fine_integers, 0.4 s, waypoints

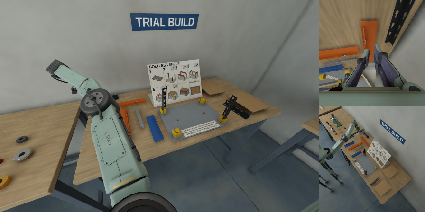R 922 131 115, 20 -50 -84, 98 3 21, 13. Base. Head -20 39. Camera 237 -29 507, 73 -26 -63, -34 -94 0
92189,13068,11453,18669,18168,-2935,1300,0,0,0,-3438,6814

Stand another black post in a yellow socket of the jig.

92238,13037,11468,18669,18164,-2934,1300,745,463,0,-3438,6814
